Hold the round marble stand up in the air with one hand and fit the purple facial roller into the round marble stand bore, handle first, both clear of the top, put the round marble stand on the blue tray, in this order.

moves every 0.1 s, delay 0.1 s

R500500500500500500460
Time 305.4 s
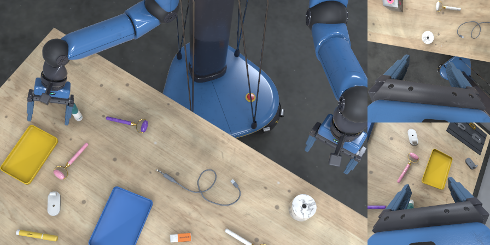C569 R396812373471582451406467499094e481769444 L585771333498598481418509556094e586745417

R505498501502498501460 L500502500499502502500
R513496502504494501460 L500505500496504505500
R525493503509489502500 L500512499492508509500
R539490504514483504460 L500518499488512514500
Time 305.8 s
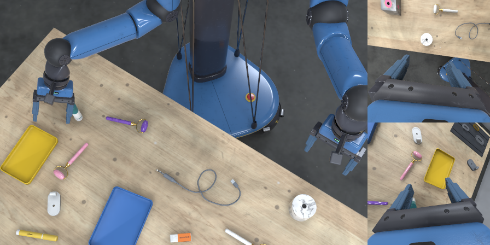C569 R400811374473584453407466491075e482769444 L585773332492597477420507560094e588747419

R548487506517479505473 L500522499484512519500
R551486507518477505500 L500524498481510521500
R552487506518476505500 L500524497479505521500
R552489506517475506500 L500524497478500521500
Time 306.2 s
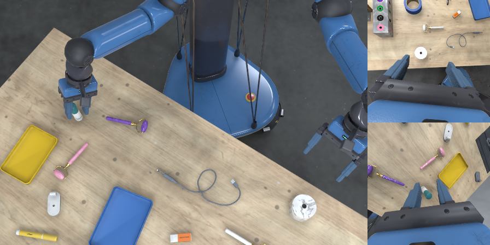C569 R421805377479592468419465453041e488769449 L585783331461582458430503571094e594755431

R537493505511481504500 L501523497478494520500
R515498502505492501500 L503523497478488519500
L504517498484489513500
L502508500494494506500
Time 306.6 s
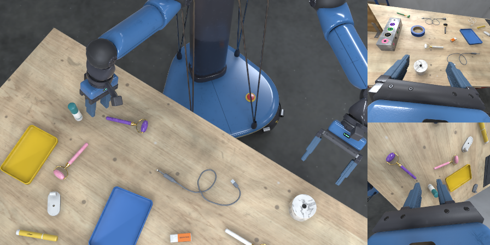C569 R434802378479595477433469432041e490768455 L586794330449551431421504561094e595763447

R500500500
hold
hold
hold
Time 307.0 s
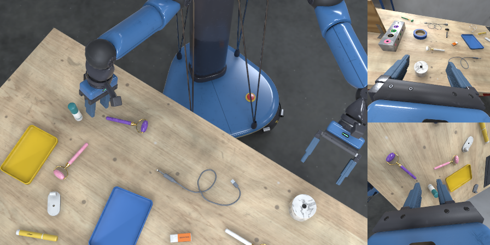C569 R434802378480595477433469432041e490768454 L586794330449547428419503559094e594764450

hold
R500500501
L500500500
hold
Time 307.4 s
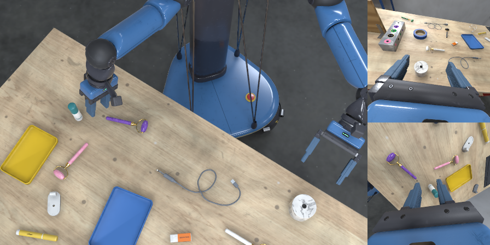C569 R434802378480595477433469432041e490768454 L586794330449547428419503559094e594764450

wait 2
R500504500e501505501 L500505500e500505500
R500513500e501513501 L500513500e500513500
R500520500e501519501 L500520500e500519500
R500524500e501520502 L500524500e500521500
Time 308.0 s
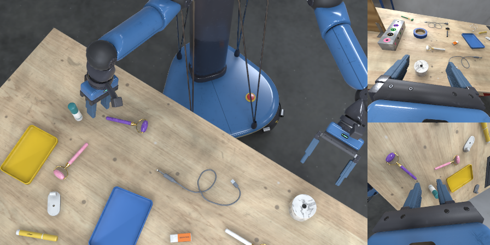C569 R434805378480595477433469433041e490771455 L586798330449547428419503559094e595767449

R500524500e501520502 L500523500e500520500
R500521500e501519501 L500521500e500520500
R500518500e500520501 L500519500e500520500
R500518500e500520500 L500518500e500520500
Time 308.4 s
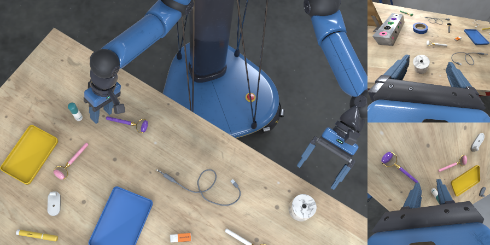C569 R434816378480595477433469432041e491780455 L586808330449547428419503559094e595776449

R500518500e500520500 L500518500e500520500
R500514500e500520499 L500514500e500520501
R500507500e499514499 L500507500e500514501
hold
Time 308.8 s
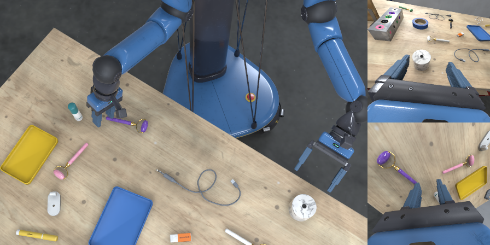C569 R434824378480595477433469433041e490789455 L586816330449547428419503559094e595785449

hold
R503501501502497501500 L500501500499499500500
R506503502505494501500 L501504499498497501500
R511504504508489501500 L501508498497495503500
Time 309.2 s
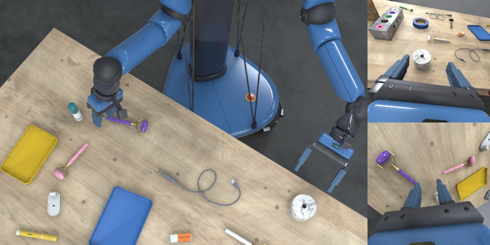C569 R434824379479595478434470431041e490790455 L586816330450547427419504558094e594786450

R516505505512485501500 L501510498496493504500
R519507505514483502500 L502511497495492504500
R519507505514482502500 L502511497494492504500
R518506506514483502500 L502511497495492504500
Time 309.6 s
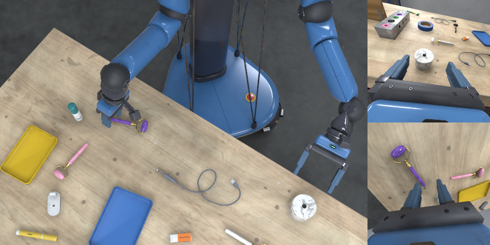C569 R441827381480598490451481415041e489790455 L587820329455540420413503550094e593787452

R516505505513484502500 L502510498496493504500
R512504503509488501500 L501507499497495503500
R507502502505493500500 L501504499498497502500
R503501502503497500500
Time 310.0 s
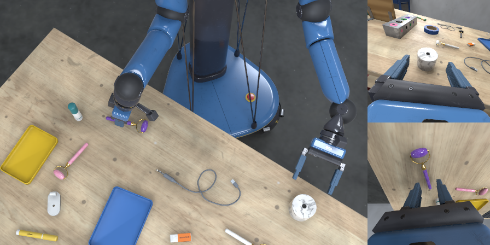C569 R448829383478597503473497404041e487790454 L588825328462532413409500541094e592787454

R501500501 L500500500499499500500
hold
hold
hold
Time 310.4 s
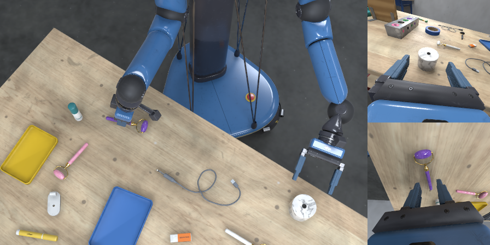C569 R449829383478597505476500403041e487791454 L588825327463530412408500539094e592788455

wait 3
R500504500 L499502497
R501508500 L497504492
R501514501 L494508486501500500500
R500518501500499499500 L492512482
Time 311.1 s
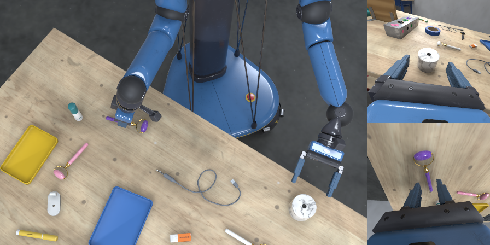C569 R449832383478597505476500403041e487790454 L587826325463530412408500539094e592787452

R500517500 L491513480
R500515500500500500500 L491513480
R499512501 L492511482
R499509501 L493508486
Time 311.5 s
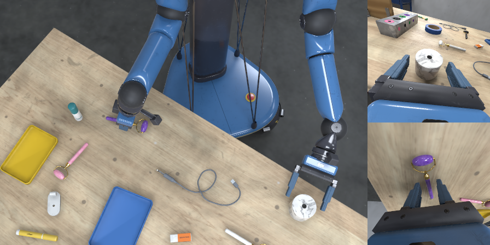C569 R449839383478597505477500403041e487790455 L583832316463531412408500539094e593783441

R499506500 L496505491
R500504501 L498502495
hold
R500500500
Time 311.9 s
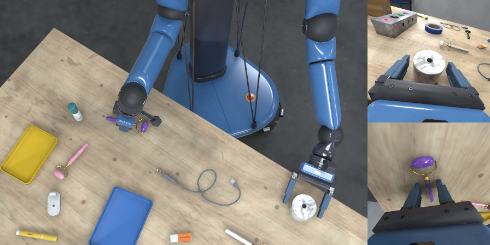C569 R449842383478597505477500403041e487790456 L582834312463531412408500539094e593779434

R500500500500500500460 L500500500500500500460
L500500500500500500460
L500499500500500500460
hold
L500500500
